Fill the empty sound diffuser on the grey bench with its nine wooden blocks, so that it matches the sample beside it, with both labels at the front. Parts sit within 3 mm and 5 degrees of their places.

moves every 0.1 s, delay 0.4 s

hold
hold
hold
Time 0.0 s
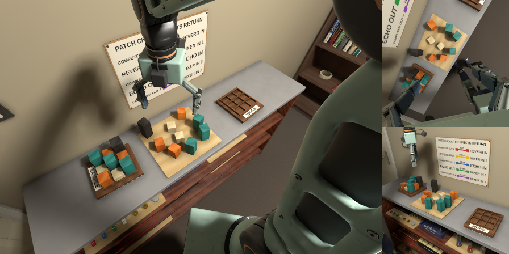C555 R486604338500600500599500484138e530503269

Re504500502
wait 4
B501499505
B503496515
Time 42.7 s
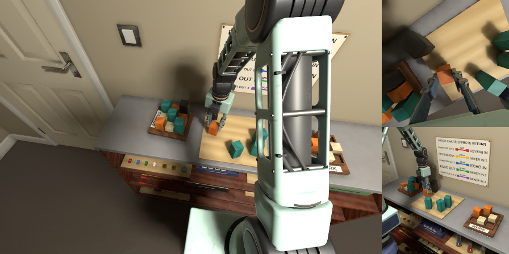C555 R528662370499600501591501458039e533525314

R553492485499496500500
R553497485500496499500
R553499485500496499500
R554500485500495499500
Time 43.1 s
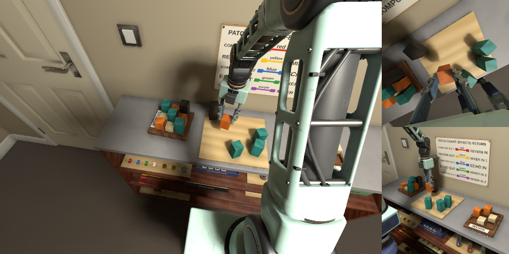C555 R541647366499600501592501461039e540516303

R555500485500495500500
R553500485500496500500
R553500484500496499500
R554500484500496499500
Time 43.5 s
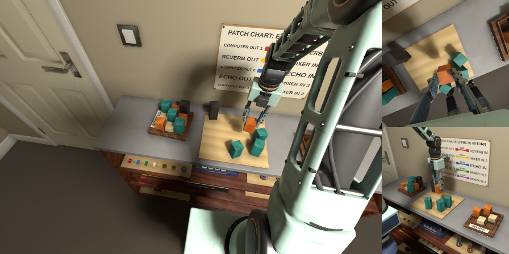C554 R565644360499600500594501467039e550514299

R553499485500496500500
R554500485500496500500
R555500484499496499500
R554500484500496499500
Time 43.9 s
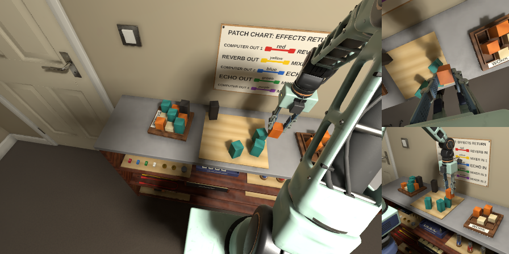C555 R589644353499600501597501474039e560515296

R552500485500496499500
R553501485500496499500
R554502485500496499500
R554506485500495499500
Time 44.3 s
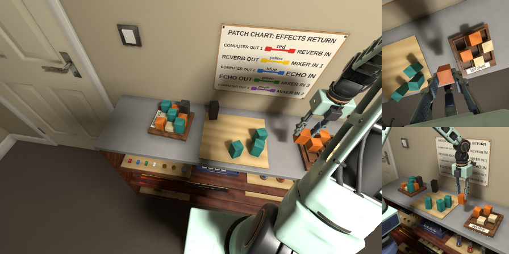C555 R613644347499600500598501480039e572518295

R550511485500496500500
R537516489500498500500
R524519493501499499500
R510513497
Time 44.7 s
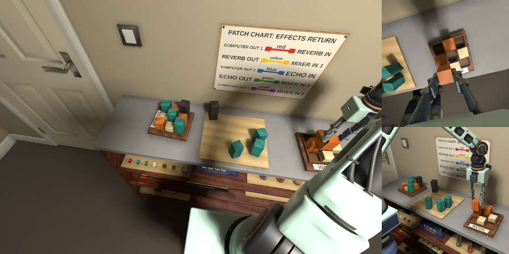C555 R637645340499600500599501486039e584524294

hold
hold
hold
hold
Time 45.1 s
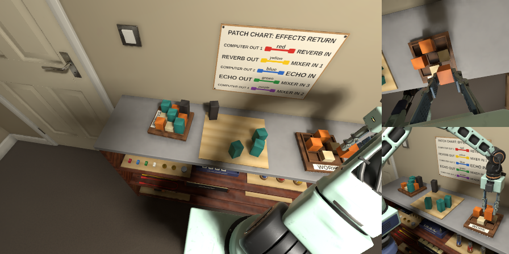C555 R654651335499600500600501491039e595533294

R501511502
R501523503
R500523502
R500517501
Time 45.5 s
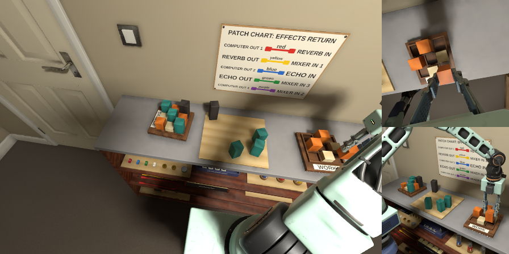C555 R654652335500600501600500491039e595533294

R499513499
R500511500
R500507500
hold
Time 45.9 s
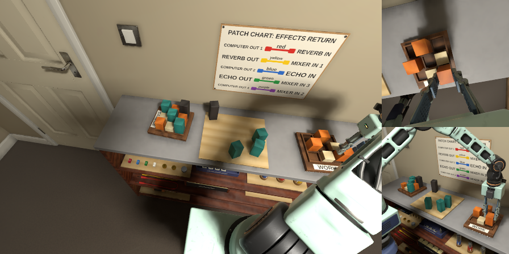C555 R655660336499600500600501491039e598537296

hold
R500500500500500500519
hold
hold
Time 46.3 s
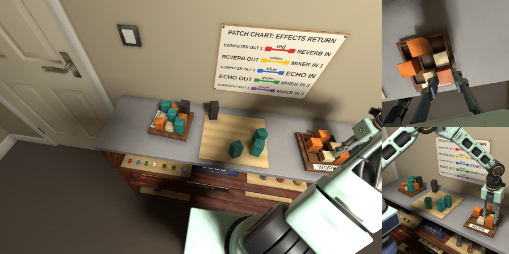C555 R655664336500600500600501491039e599539297

hold
hold
hold
hold
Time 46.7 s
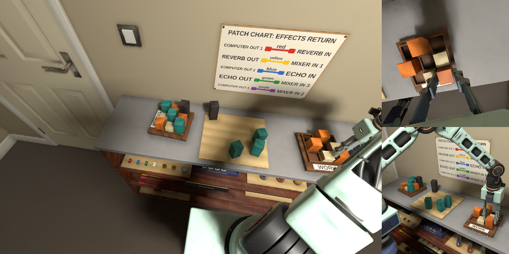C555 R655664336500600500600500491049e599539297

hold
R500488500
R499473501
R493460502
R485455505
R471463510499498500500
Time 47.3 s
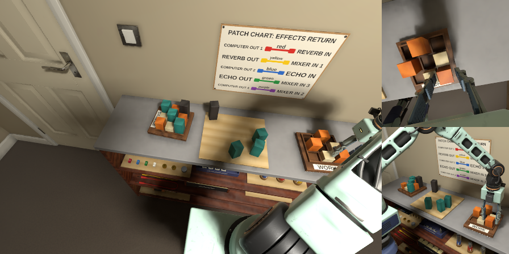C555 R654664336499600500600501491058e599539297

R458475514499495500500
R451488516500494500500
R450496516500495501500
R449501516499494501500
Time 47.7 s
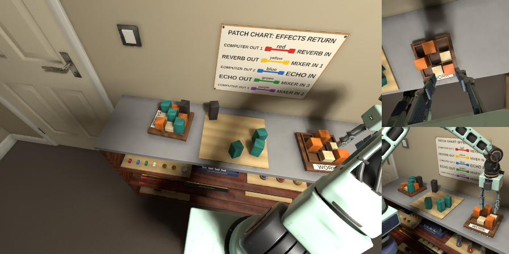C554 R650647338500600501600500491058e593530294

R450503517499494501500
R448505517500494501500
R449505516500494500500
R449506516500494500500
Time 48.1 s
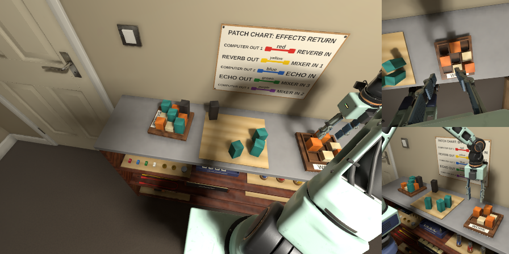C554 R628642344500600500600500499058e580521293

R449506517500495501500
R449507517500495501500
R450508516500494500500
R460510512500496500500
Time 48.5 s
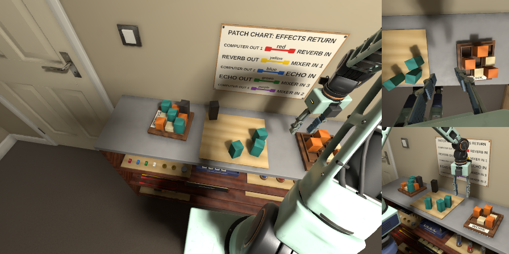C555 R605644351501600500600499509058e570517295

R473510508500498501500
R487507505
R496502502500499501500
hold
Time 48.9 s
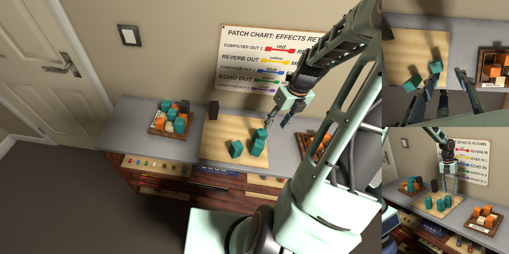C555 R583647358501600500598499517058e562516299

R500500499500500500500
R500500500
hold
hold
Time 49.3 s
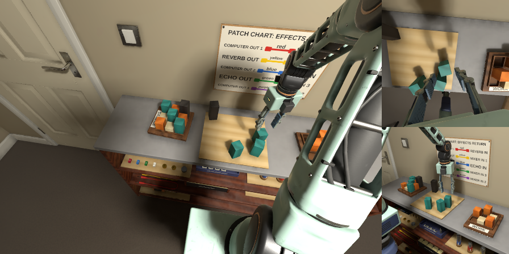C555 R578650360500600500598500519058e560518301

hold
R499509500500499500500
R499518500500498500500
R499524500
R499526500
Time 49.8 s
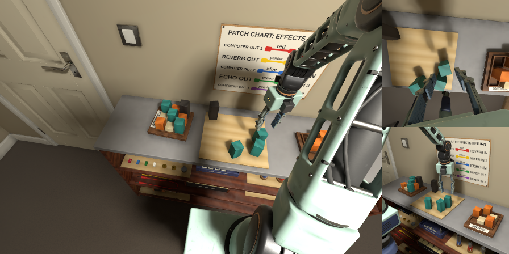C555 R578650360500600500598500519058e560518301

R500521500
R500512500
R500504500
hold
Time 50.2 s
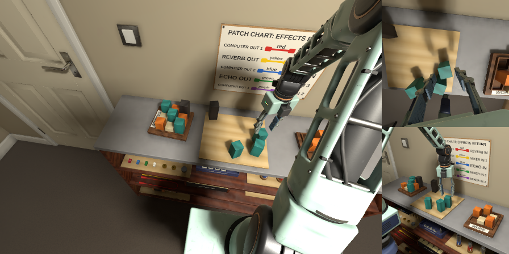C555 R578656360500600500598500520058e561521305

hold
R500500500500500500460
R500500500500500500460
R500500500500500500460
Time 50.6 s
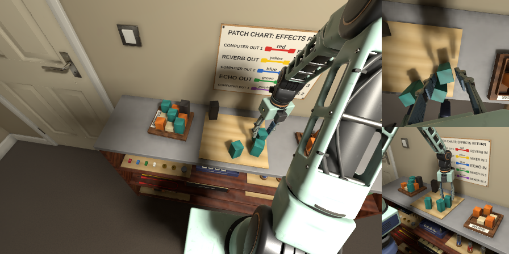C555 R577663360500600500598500521058e562524308

R500500500500500500460
R500500500500500500490
R500500500500500500490
R500500500500500500490
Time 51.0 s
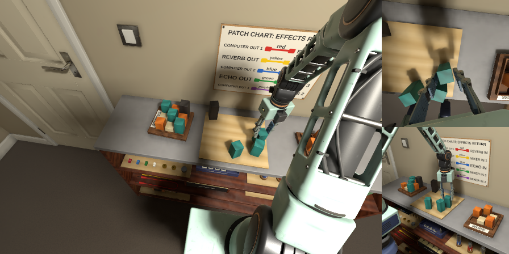C555 R577663360500600500598500521042e562524308

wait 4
R504491500
R510481500
R522474499500502500500
R535472499500504500500
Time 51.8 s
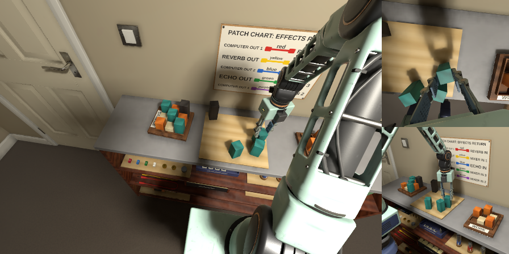C555 R577663360500600500598500521039e562524308

R544475499500505500500
R547480499500506500500
R547485499500506500500
R549486498500506500500
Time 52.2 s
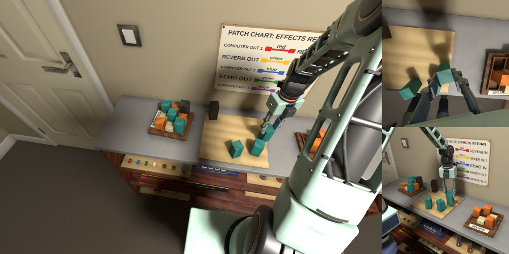C555 R585654359500600500598500519039e563521304

R549487498500506500500
R548487499500505500500
R548488499500505499500
R550488498500506499500
